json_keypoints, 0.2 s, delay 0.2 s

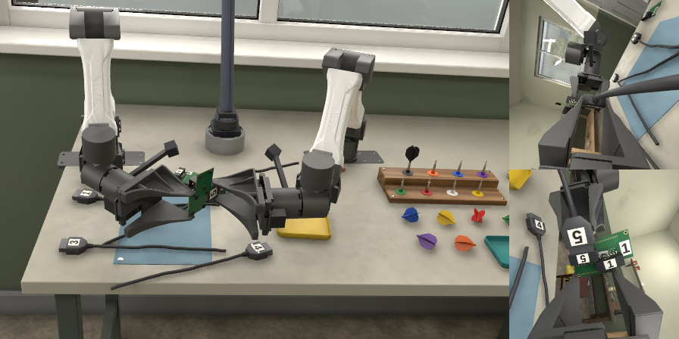R 459 -127 924, 68 72 -10, 16 -2 99, 54. L 413 -69 926, -4 -100 -3, -17 4 -99, 36. Camera 1352 -203 1500, -86 18 -49, 16 98 8
{"right": {"points": [376.8, -213.4, 935.6, 453.0, -125.9, 887.7, 464.9, -127.6, 960.5]}, "left": {"points": [417.2, 50.8, 929.9, 408.2, -68.0, 898.3, 417.4, -70.2, 953.3]}}

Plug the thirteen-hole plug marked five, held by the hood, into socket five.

{"right": {"points": [379.3, -213.9, 938.0, 456.4, -126.0, 896.3, 465.8, -127.5, 959.4]}, "left": {"points": [422.1, 49.1, 932.2, 412.6, -69.9, 906.1, 419.9, -71.6, 951.3]}}
